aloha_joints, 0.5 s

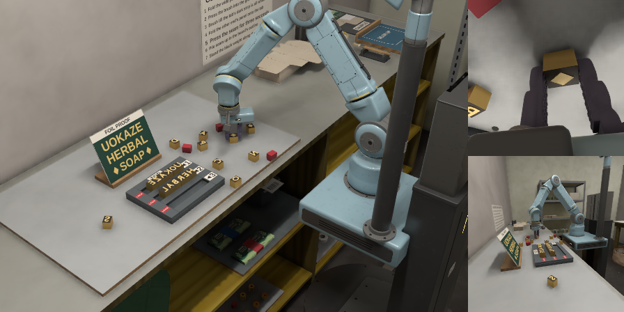R joints -2 34 21 114 -30 42 66, 500 139 36, -1 0 -100, -67 -74 0, 27. Torso joints 438. Camera -496 1366 1064, 51 -64 -57, -78 -62 0
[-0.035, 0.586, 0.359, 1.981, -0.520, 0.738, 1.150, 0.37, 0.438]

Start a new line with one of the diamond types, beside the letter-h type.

[-0.024, 0.554, 0.374, 1.969, -0.512, 0.789, 1.116, 0.01, 0.439]
